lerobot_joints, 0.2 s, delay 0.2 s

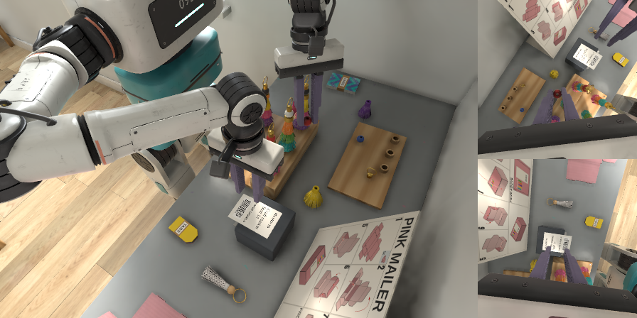R joints 113 48 -113 113 -79 79 -28, 416 -211 214, 0 -1 -100, -100 0 0, 33. L joints 110 22 -103 106 98 -68 33, 445 1 253, 18 -19 -97, -75 -66 -1, 21. Torso joints 406. Base. Camera 610 -468 773, -37 46 -81, 84 54 -8
{"right_j1.pos": 112.5, "right_j2.pos": 47.8, "right_j3.pos": -113.2, "right_j4.pos": 113.5, "right_j5.pos": -78.7, "right_j6.pos": 79.1, "right_j7.pos": -28.4, "right_grip.pos": 26, "left_j1.pos": 110.1, "left_j2.pos": 22.1, "left_j3.pos": -103.1, "left_j4.pos": 105.5, "left_j5.pos": 98.0, "left_j6.pos": -67.6, "left_j7.pos": 33.3, "left_grip.pos": 16, "t1.pos": 405.9, "forward.pos": 0.0, "left.pos": 0.0, "turn_left.pos": 0.0}

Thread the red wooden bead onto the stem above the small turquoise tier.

{"right_j1.pos": 112.5, "right_j2.pos": 47.8, "right_j3.pos": -113.2, "right_j4.pos": 113.5, "right_j5.pos": -78.8, "right_j6.pos": 79.0, "right_j7.pos": -28.4, "right_grip.pos": 26, "left_j1.pos": 112.9, "left_j2.pos": 23.4, "left_j3.pos": -98.3, "left_j4.pos": 119.1, "left_j5.pos": 101.8, "left_j6.pos": -68.0, "left_j7.pos": 28.7, "left_grip.pos": 15, "t1.pos": 406.2, "forward.pos": 0.0, "left.pos": 0.0, "turn_left.pos": 0.0}
